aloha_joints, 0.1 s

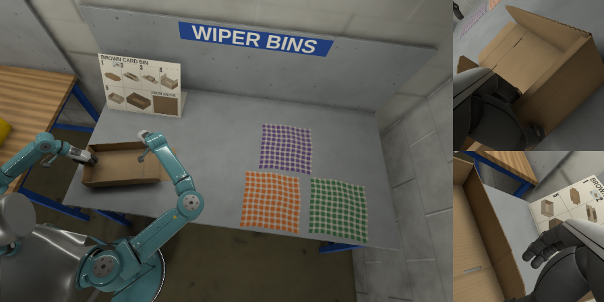R joints 85 40 -76 90 82 -54 -4, 586 -120 964, 5 6 -100, 62 78 8, 55, tips 15 12 124, 21 81 126, 4 82 125. L joints 44 39 -38 103 73 -78 -36, 469 168 856, -2 4 -100, -24 97 4, 4, tips 16 -38 123, 20 -57 124, 4 -57 123. Torso joints 280. Base. Camera 140 -542 1978, 44 5 -90, 21 -98 5
[0.777, 0.686, -0.665, 1.789, 1.282, -1.367, -0.628, 0.05, 0.016, -0.038, 0.123, 0.020, -0.057, 0.124, 0.004, -0.057, 0.123, 1.490, 0.690, -1.324, 1.567, 1.436, -0.946, -0.071, 0.57, 0.015, 0.012, 0.124, 0.021, 0.081, 0.126, 0.004, 0.082, 0.125, 0.280, 0.000, 0.000, 0.000]

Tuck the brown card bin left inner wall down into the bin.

[0.814, 0.636, -0.692, 1.738, 1.284, -1.384, -0.668, 0.01, 0.017, -0.055, 0.116, 0.020, -0.045, 0.120, 0.004, -0.054, 0.122, 1.472, 0.749, -1.294, 1.550, 1.532, -0.976, -0.227, 0.57, 0.015, 0.012, 0.124, 0.021, 0.082, 0.126, 0.004, 0.082, 0.125, 0.280, 0.000, 0.000, 0.000]
